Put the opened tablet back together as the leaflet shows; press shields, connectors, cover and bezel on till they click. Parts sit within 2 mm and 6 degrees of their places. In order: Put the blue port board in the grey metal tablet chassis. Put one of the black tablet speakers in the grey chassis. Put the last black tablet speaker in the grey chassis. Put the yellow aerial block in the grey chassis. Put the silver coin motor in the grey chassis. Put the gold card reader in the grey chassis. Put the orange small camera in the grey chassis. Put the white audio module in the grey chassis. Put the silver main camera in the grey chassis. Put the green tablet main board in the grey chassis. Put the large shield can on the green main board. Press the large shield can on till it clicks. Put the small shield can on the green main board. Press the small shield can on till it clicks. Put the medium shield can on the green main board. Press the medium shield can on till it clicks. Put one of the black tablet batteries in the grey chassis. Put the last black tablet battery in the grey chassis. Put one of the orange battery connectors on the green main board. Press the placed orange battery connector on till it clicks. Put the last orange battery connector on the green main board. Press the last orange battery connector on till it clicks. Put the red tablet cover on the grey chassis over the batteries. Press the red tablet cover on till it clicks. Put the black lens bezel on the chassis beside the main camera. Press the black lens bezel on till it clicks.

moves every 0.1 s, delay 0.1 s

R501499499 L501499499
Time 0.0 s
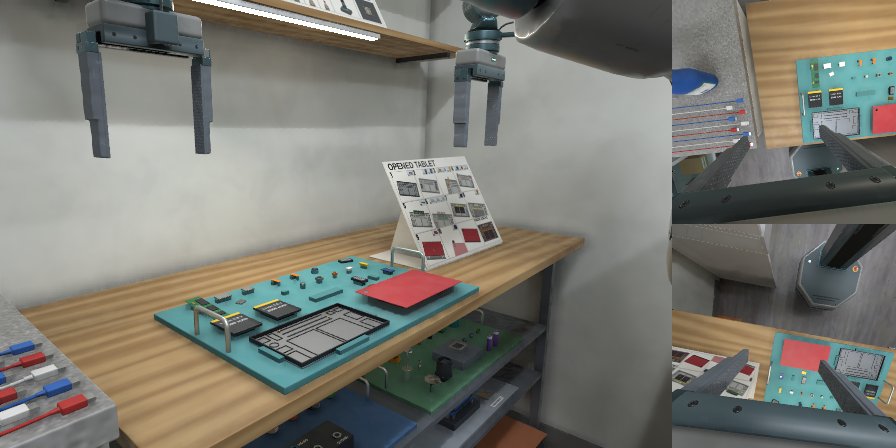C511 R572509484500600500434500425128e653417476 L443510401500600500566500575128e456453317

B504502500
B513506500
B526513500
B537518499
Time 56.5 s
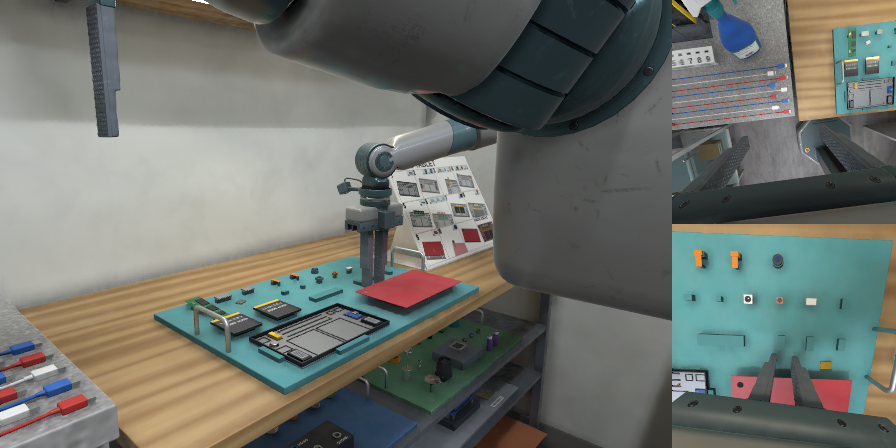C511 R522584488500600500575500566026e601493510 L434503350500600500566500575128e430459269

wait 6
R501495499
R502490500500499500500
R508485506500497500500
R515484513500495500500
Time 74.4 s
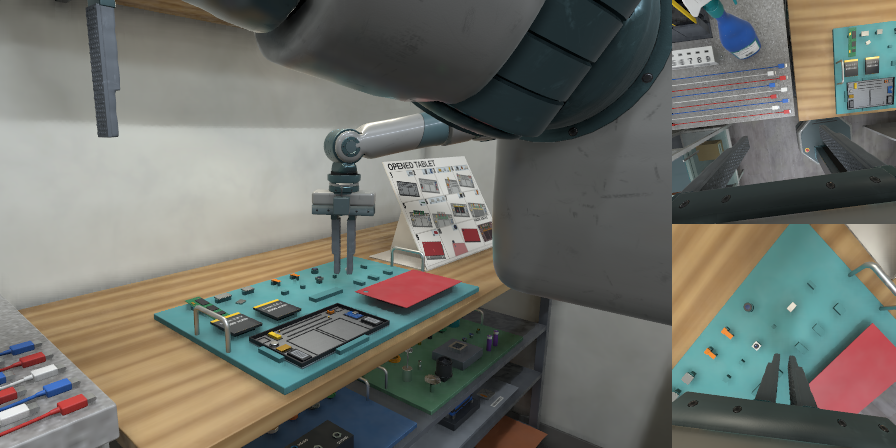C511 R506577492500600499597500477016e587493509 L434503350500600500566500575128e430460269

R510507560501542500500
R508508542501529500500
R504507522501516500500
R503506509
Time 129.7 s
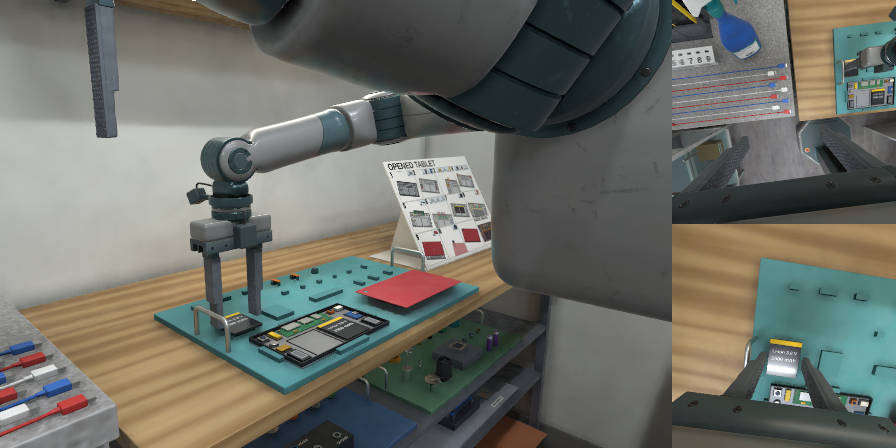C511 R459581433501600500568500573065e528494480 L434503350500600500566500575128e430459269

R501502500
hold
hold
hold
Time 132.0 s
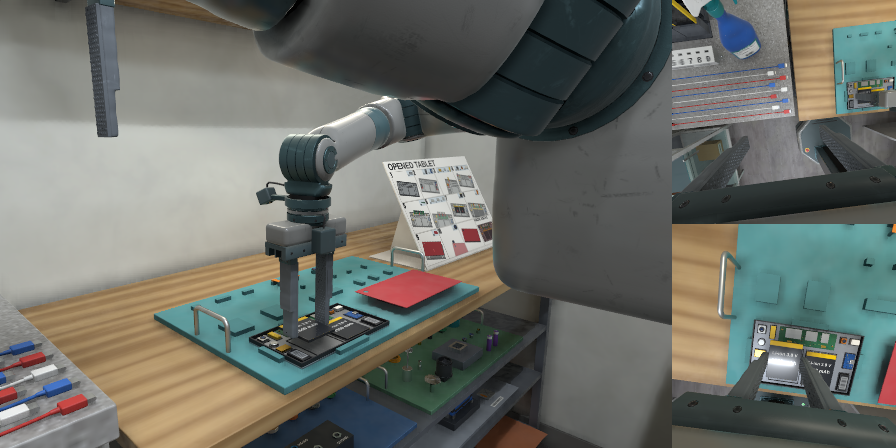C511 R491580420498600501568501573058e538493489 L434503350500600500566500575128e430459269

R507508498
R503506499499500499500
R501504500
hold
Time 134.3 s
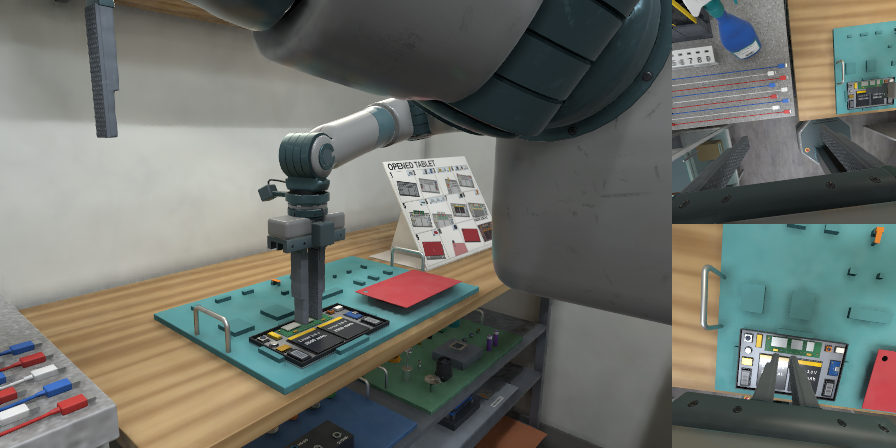C511 R488578434500600499568500573019e547491495 L434503350500600500566500575128e430459269

R475496574e519494511
R475498574501500501500e514496508
R475500573e509499505
R476502573
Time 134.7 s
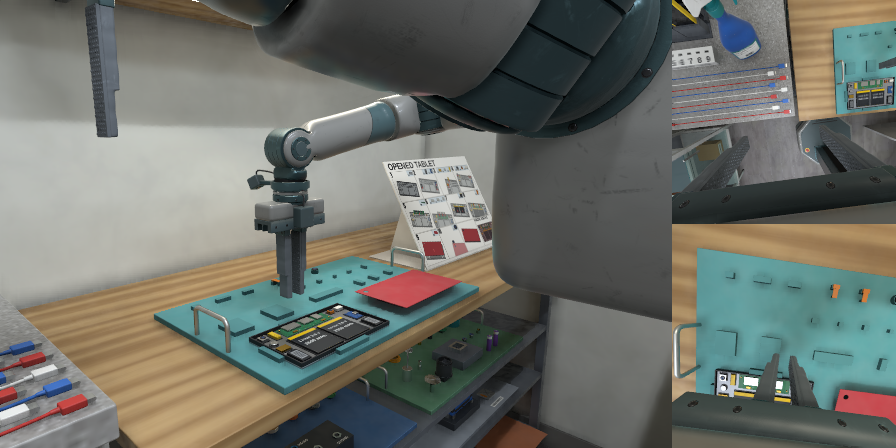C511 R479577460500600499568500573019e553489498 L434503350500600500566500575128e430459269

R475503573501501501500
R476505571
R481508557
R487509539
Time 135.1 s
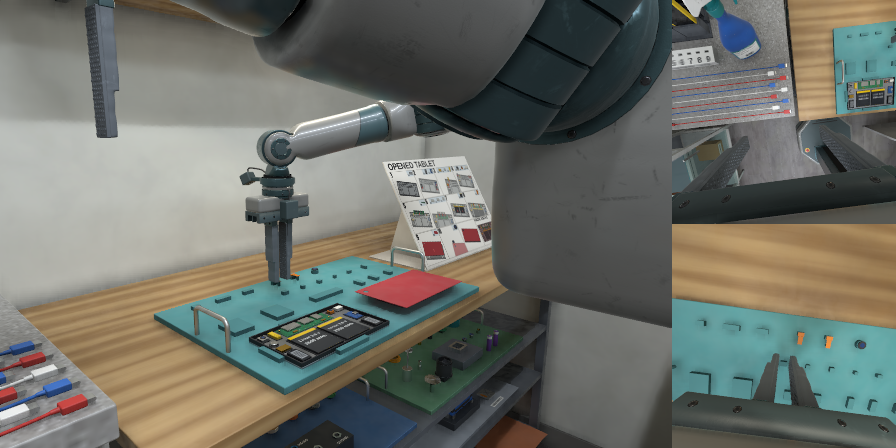C511 R471578481500600499569501572019e553491498 L434503350500600500566500575128e430460269

R494508520
R498507509
R500506502
R501505500
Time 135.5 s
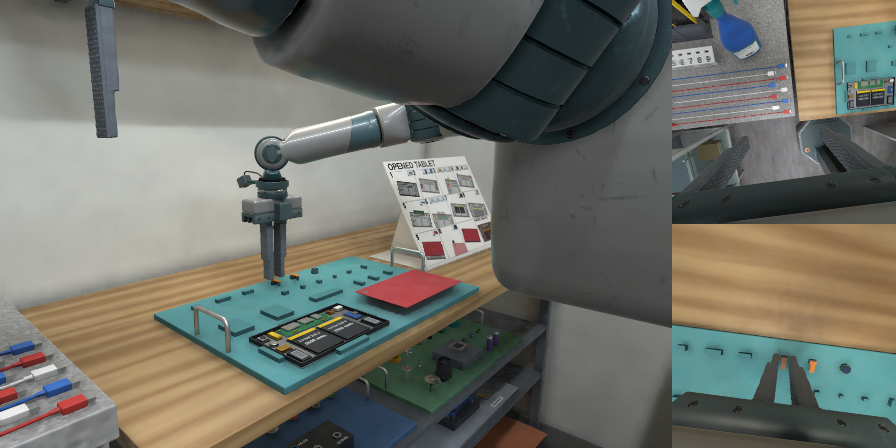C511 R468581492500600499569501572019e551494497 L434503350500600500566500575128e430460269

hold
hold
hold
hold
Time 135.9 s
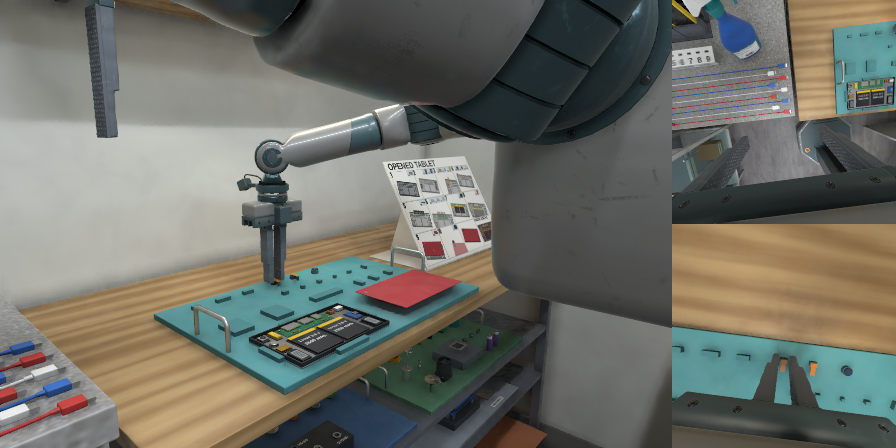C511 R468583492500600500569500572019e551495497 L434503350500600500566500575128e430460269

hold
hold
hold
R501499500500500500492
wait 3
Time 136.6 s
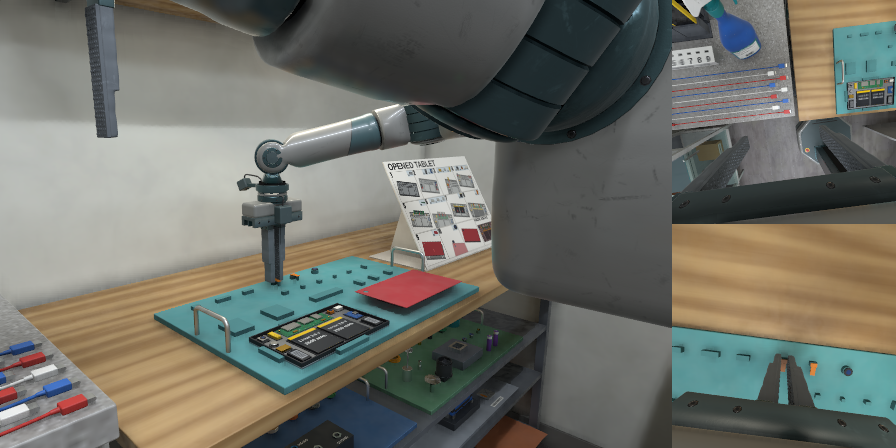C511 R467583492500600500569500572012e551495497 L434503350500600500566500575128e430460269

R502497500
R502493500
R503490493e500492500
R506488482
R511488464
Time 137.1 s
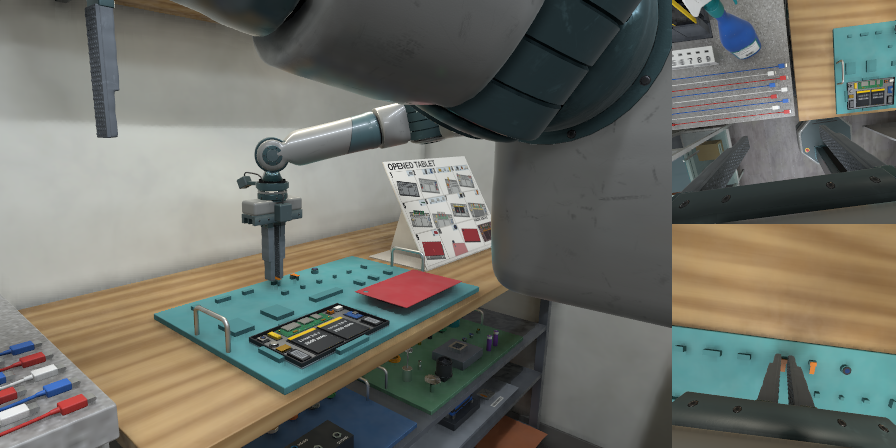C511 R468581491499600500569500572012e551494497 L434503350500600500566500575128e430460269

R516489445
R520492431500499500500
R522494424e492494496
R523497421
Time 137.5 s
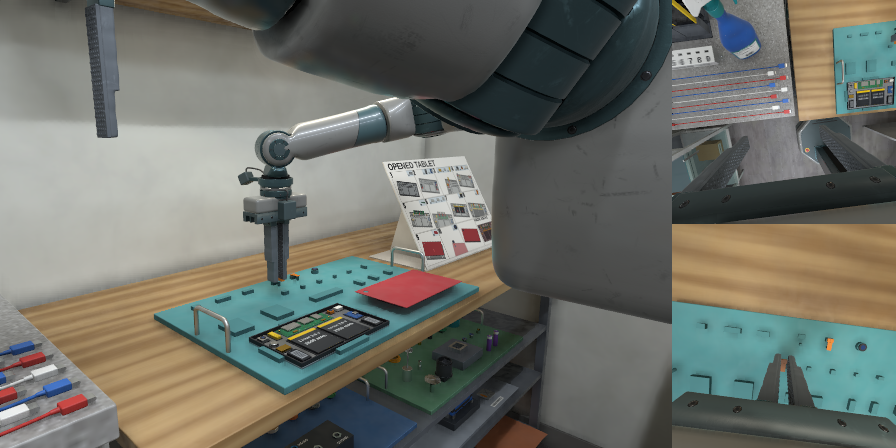C511 R472578475499600501569500572012e552490498 L434503350500600500566500575128e430459269

R523499421
R523503421
R523505421499499499500
R520508431
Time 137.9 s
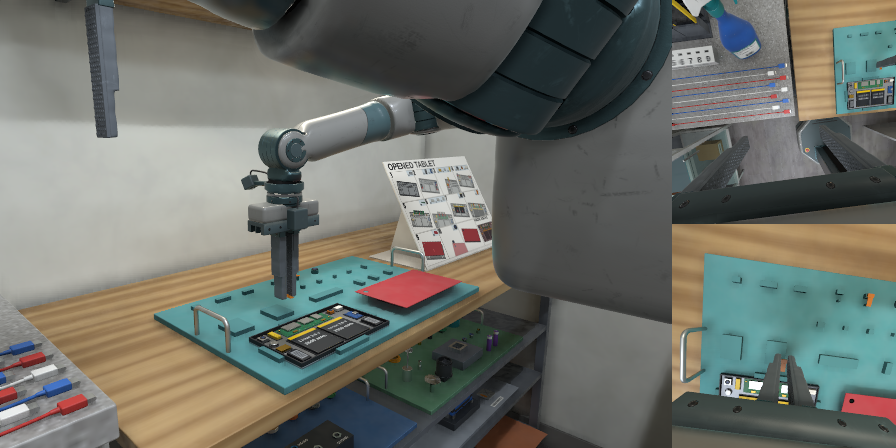C511 R479577449499600501568500573012e548490495 L434503350500600500566500575128e430459269

R516509448e478509484
R510509468e485505489
R506507485e492504494
R503505495e498506498
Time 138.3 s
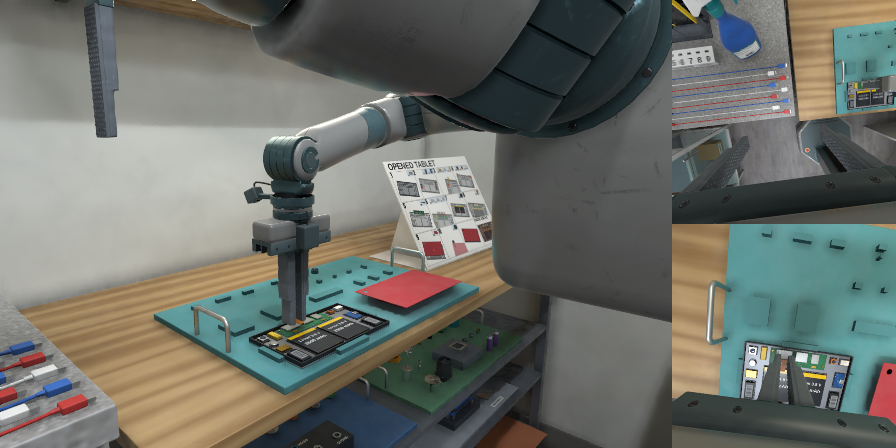C511 R485581428500600501568500573012e539493490 L434503350500600500566500575128e430459269

R502503499e499504499
R501502500e499502499
Re499502499
hold
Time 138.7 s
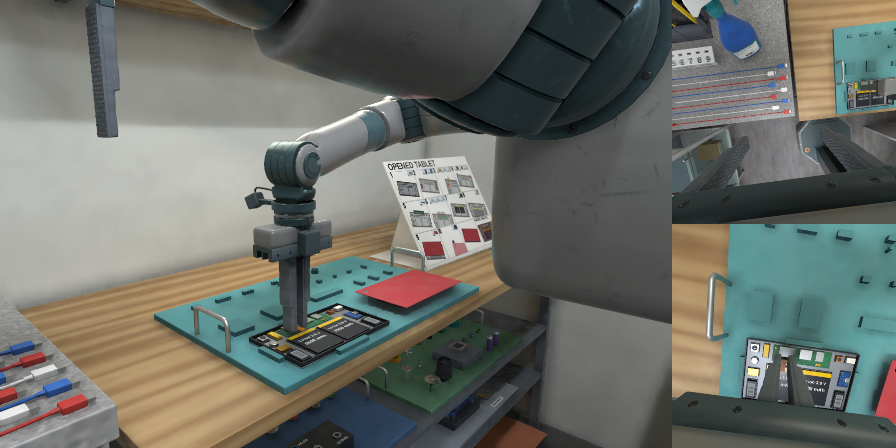C511 R485582428500600500568500573012e539493489 L434503350500600500566500575128e430459269

hold
hold
hold
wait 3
R501499500500500500503
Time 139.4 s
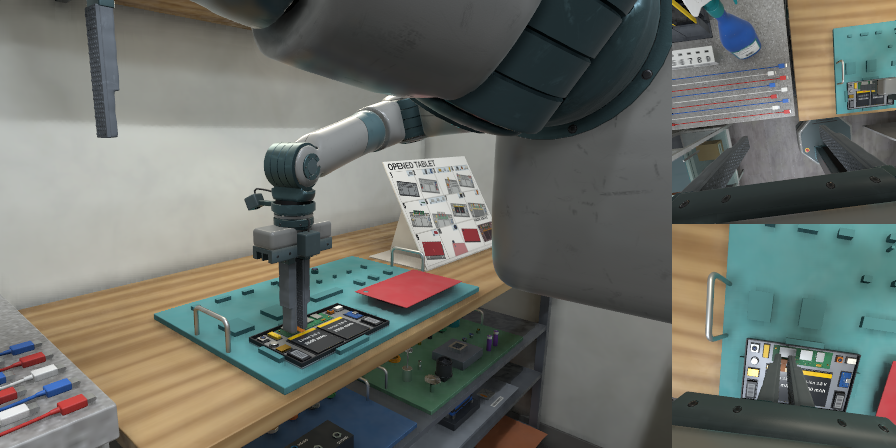C511 R485582428500600500568500573012e539493489 L434503350500600500566500575128e430459269

hold
R501498500
R502497500
R503496499
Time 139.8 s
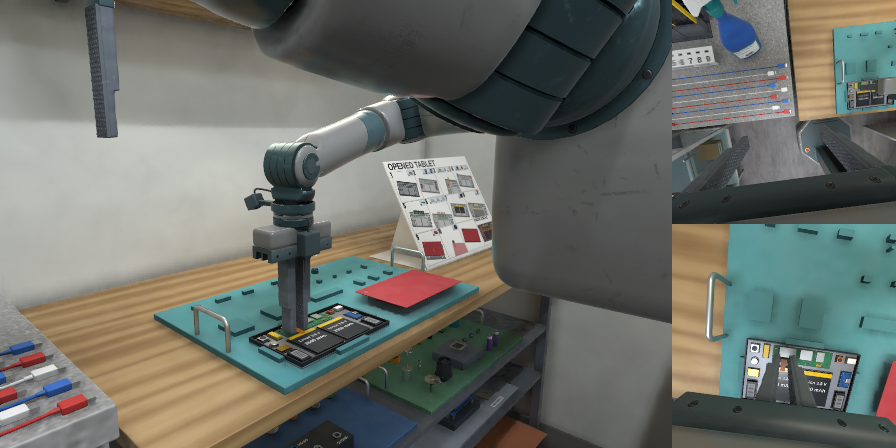C511 R485582428500600500568500573015e539493489 L434503350500600500566500575128e430459269

R504497497
R505498496
hold
hold
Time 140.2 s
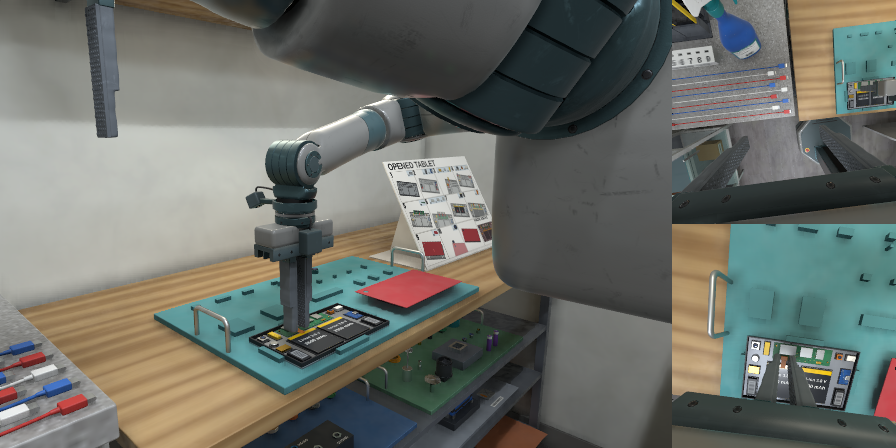C511 R486581427500600500568500573015e539493489 L434503350500600500566500575128e430459269

hold
R501499500500500500485
hold
hold
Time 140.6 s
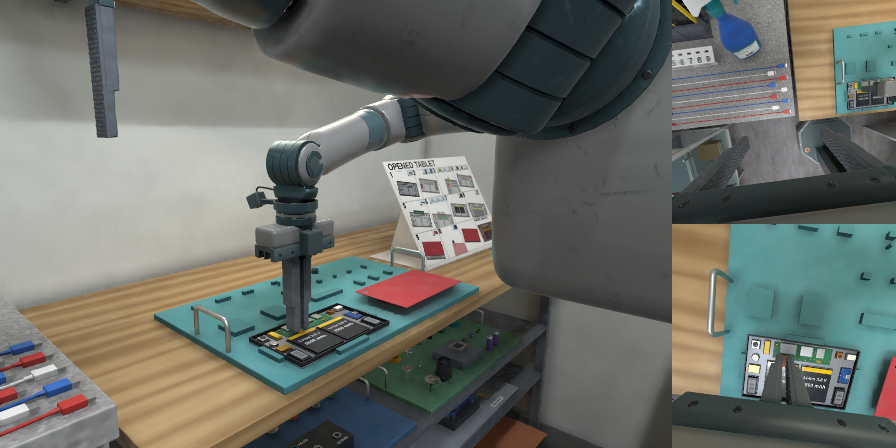C511 R486581427500600500568500573000e539493489 L434503350500600500566500575128e430459269

hold
R501501500
R501504500
R502507500
R502509500
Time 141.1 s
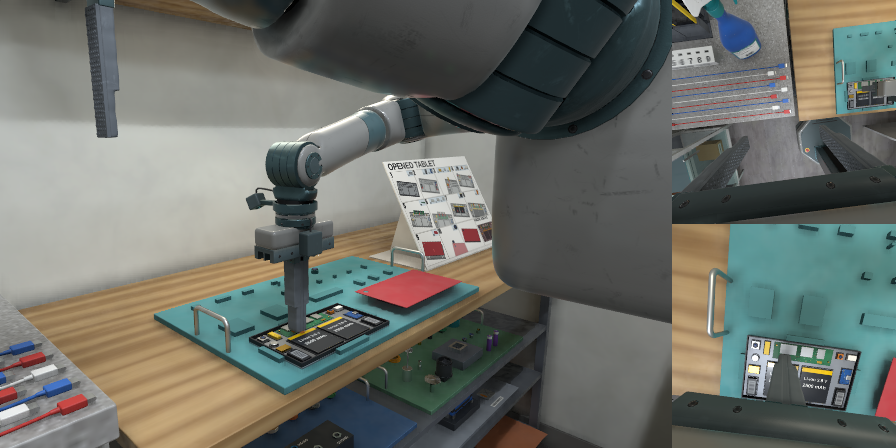C511 R486582427500600500568500573000e539494489 L434503350500600500566500575128e430459269

R502510500
hold
hold
hold
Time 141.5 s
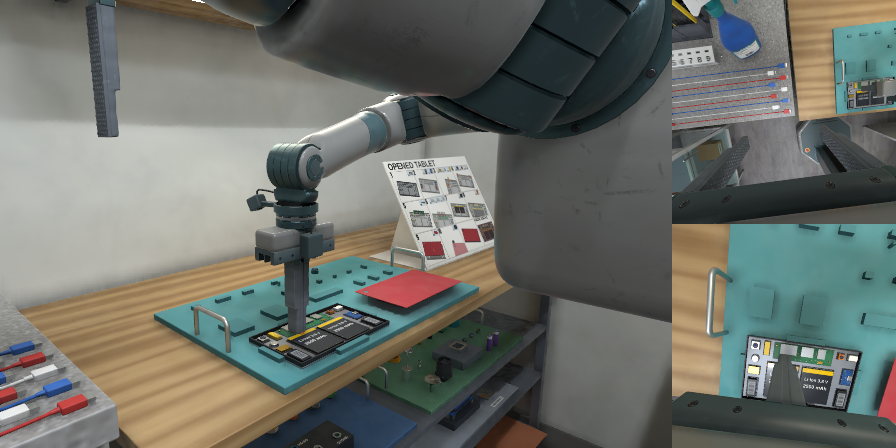C511 R486583426500600500568500573000e539494489 L434503350500600500566500575128e430459269

R502501500
R502494502
R501489512
R499485525500500500518
R496486545
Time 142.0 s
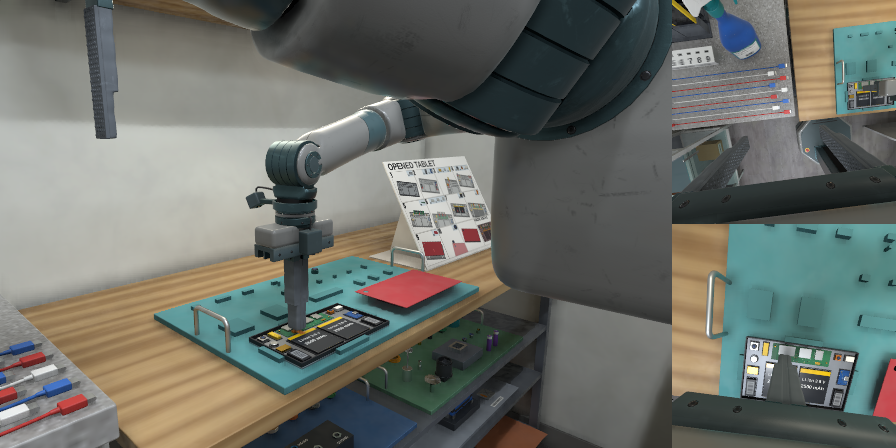C511 R485580430500600500568500573015e541492491 L434504350500600500566500575128e430459269

R494488561
R492492572
R492495576
R492497576e528497515
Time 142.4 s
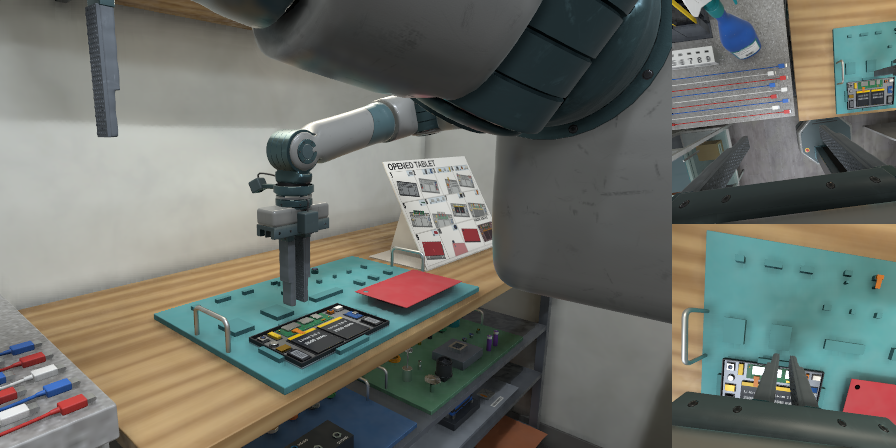C511 R483577449500600500568500573018e549490496 L434503350500600500566500575128e430459269

R493498576e524498512
R493499576e519499509
R493501576e513502506
R493504577e510504504
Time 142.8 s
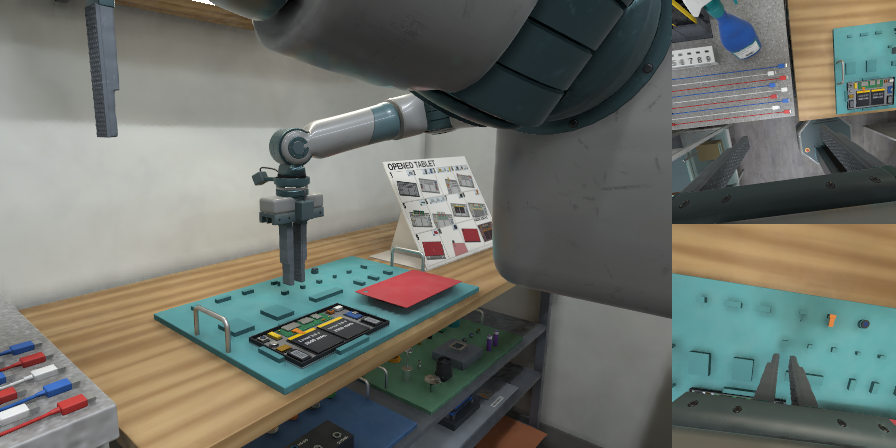C511 R480577475501600500568500573018e558489501 L434503350500600500566500575128e430459269

R493506573e503508501
R495508559e499508499
R497508541501500501500
R498507522
